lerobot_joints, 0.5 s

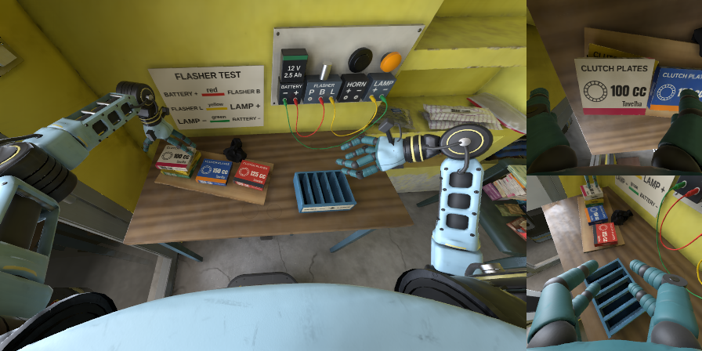R joints -1 31 24 124 -99 97 -132, 425 -259 230, 38 66 -64, 87 -50 0, 41, tips 19 -29 131, 19 29 131, -19 29 131, -19 -29 131. L joints 79 37 -85 54 -96 83 -83, 601 319 115, 0 0 -100, -17 -99 0, 112, tips 19 88 118, 19 -88 118, -19 -87 119, -19 88 118. Torso joints 732. Base. Head -4 56. Camera 124 -5 619, 55 -3 -83, -6 -100 0
{"right_j1.pos": -0.7, "right_j2.pos": 31.4, "right_j3.pos": 24.3, "right_j4.pos": 124.5, "right_j5.pos": -99.1, "right_j6.pos": 97.2, "right_j7.pos": -131.6, "right_grip.pos": 37, "right_thumb_x.pos": 18.6, "right_thumb_y.pos": -28.7, "right_thumb_z.pos": 131.3, "right_index_x.pos": 18.6, "right_index_y.pos": 28.6, "right_index_z.pos": 131.0, "right_middle_x.pos": -18.6, "right_middle_y.pos": 28.6, "right_middle_z.pos": 131.0, "right_ring_x.pos": -18.6, "right_ring_y.pos": -28.6, "right_ring_z.pos": 131.0, "left_j1.pos": 78.7, "left_j2.pos": 36.9, "left_j3.pos": -84.9, "left_j4.pos": 53.6, "left_j5.pos": -96.4, "left_j6.pos": 83.2, "left_j7.pos": -83.0, "left_grip.pos": 100, "left_thumb_x.pos": 18.6, "left_thumb_y.pos": 88.0, "left_thumb_z.pos": 118.1, "left_index_x.pos": 18.6, "left_index_y.pos": -88.0, "left_index_z.pos": 118.3, "left_middle_x.pos": -18.6, "left_middle_y.pos": -87.4, "left_middle_z.pos": 118.6, "left_ring_x.pos": -18.6, "left_ring_y.pos": 87.9, "left_ring_z.pos": 118.2, "t1.pos": 731.8, "forward.pos": 0.0, "left.pos": 0.0, "turn_left.pos": 0.0, "pan.pos": -3.6, "tilt.pos": 56.3}

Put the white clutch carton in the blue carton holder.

{"right_j1.pos": -0.7, "right_j2.pos": 31.4, "right_j3.pos": 24.3, "right_j4.pos": 124.5, "right_j5.pos": -99.0, "right_j6.pos": 97.2, "right_j7.pos": -131.6, "right_grip.pos": 37, "right_thumb_x.pos": 18.6, "right_thumb_y.pos": -29.1, "right_thumb_z.pos": 131.8, "right_index_x.pos": 18.6, "right_index_y.pos": 29.0, "right_index_z.pos": 131.1, "right_middle_x.pos": -18.6, "right_middle_y.pos": 29.0, "right_middle_z.pos": 131.1, "right_ring_x.pos": -18.6, "right_ring_y.pos": -29.0, "right_ring_z.pos": 131.0, "left_j1.pos": 75.4, "left_j2.pos": 34.7, "left_j3.pos": -85.4, "left_j4.pos": 49.6, "left_j5.pos": -96.9, "left_j6.pos": 79.3, "left_j7.pos": -84.5, "left_grip.pos": 100, "left_thumb_x.pos": 18.6, "left_thumb_y.pos": 79.1, "left_thumb_z.pos": 122.9, "left_index_x.pos": 18.6, "left_index_y.pos": -79.4, "left_index_z.pos": 122.3, "left_middle_x.pos": -18.6, "left_middle_y.pos": -78.4, "left_middle_z.pos": 123.6, "left_ring_x.pos": -18.6, "left_ring_y.pos": 81.1, "left_ring_z.pos": 121.6, "t1.pos": 731.8, "forward.pos": 0.0, "left.pos": -0.1, "turn_left.pos": 0.0, "pan.pos": -3.5, "tilt.pos": 56.1}
